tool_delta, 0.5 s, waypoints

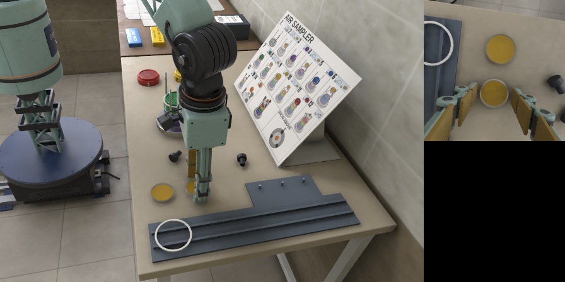R 5 600 527, 0 100 1, -24 -1 97, 68. Base. Camera 632, 4 66 75, 100 -7 0

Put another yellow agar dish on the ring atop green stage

R500500503500500500483 B499500500
